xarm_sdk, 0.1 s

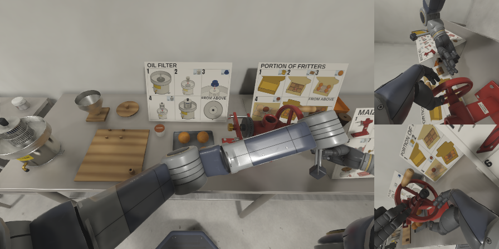R 421 -448 981, 13 99 -8, 84 -16 -53, 42, tips 15 18 124, 24 75 125, 6 76 125, -10 40 66, -21 39 59. L 441 -393 1056, 68 -1 -73, 1 100 0, 38, tips 14 -20 124, 23 -73 125, 6 -73 125, -10 -40 66, -21 -38 59. Base. Head 0 50. Camera 110 -4 1477, 64 0 -77, 0 -100 0
right.set_servo_cartesian([420.9, -447.9, 980.6, -98.5, -57.9, -0.5])
right.set_gripper_position(376)
right.move_thumb(14.8, 18.0, 124.3)
right.move_index(23.6, 75.4, 125.2)
right.move_middle(6.2, 75.6, 125.0)
right.move_ring(-9.9, 40.1, 66.2)
right.move_little(-21.5, 39.5, 59.4)
left.set_servo_cartesian([441.0, -392.9, 1055.7, -179.7, 42.7, 179.6])
left.set_gripper_position(335)
left.move_thumb(14.5, -20.4, 124.1)
left.move_index(23.3, -73.4, 125.1)
left.move_middle(5.6, -73.0, 124.8)
left.move_ring(-9.6, -40.3, 65.5)
left.move_little(-21.3, -38.4, 58.9)
base.move(0.0, 0.0, 0.0)
head.move(0.1, 49.9)

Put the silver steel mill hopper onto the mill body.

right.set_servo_cartesian([420.8, -447.8, 980.7, -98.5, -57.9, -0.5])
right.move_thumb(15.0, 18.0, 124.3)
right.move_index(24.4, 75.3, 125.2)
right.move_ring(-10.0, 40.1, 65.6)
right.move_little(-20.9, 39.6, 58.9)
left.set_servo_cartesian([437.5, -392.6, 1059.2, -179.7, 42.7, 179.6])
left.set_gripper_position(331)
left.move_thumb(14.6, -20.5, 124.1)
left.move_index(23.4, -72.7, 125.0)
left.move_middle(5.3, -72.7, 124.7)
left.move_ring(-9.7, -40.3, 66.0)
left.move_little(-21.1, -38.8, 59.3)
